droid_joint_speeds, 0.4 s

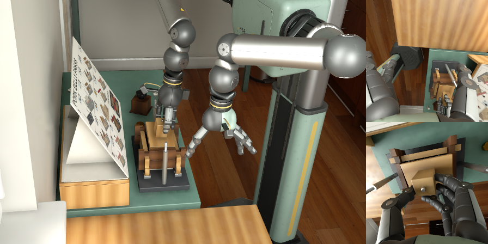R joints 110 0 -114 104 -65 8 -56, 450 48 159, 10 -2 -100, -36 -93 -2, 35, tips 0 -27 145, 23 22 146, 0 25 146, -23 -8 140. L joints 131 60 -129 129 -76 13 -42, 414 309 223, 0 0 -100, 96 -27 0, 126, tips 0 76 145, 23 -102 129, 0 -74 147, -23 -102 129. Torso joints 764. Base. Camera 1033 1304 1078, -38 -74 -55, -91 42 6

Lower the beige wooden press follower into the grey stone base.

[-0.03, -0.03, -0.03, -0.03, 0.00, -0.01, -0.01, 0.85, 0.000, 0.000, 0.000, 0.000, 0.000, 0.000, 0.000, 0.000, 0.000, 0.000, 0.000, 0.000, 0.00, 0.00, 0.00, 0.00, 0.00, 0.00, 0.00, 0.00, 0.000, 0.000, 0.000, 0.000, 0.000, 0.000, 0.000, 0.000, 0.000, 0.000, 0.000, 0.000, 0.000, 0.000, 0.000, 0.000]
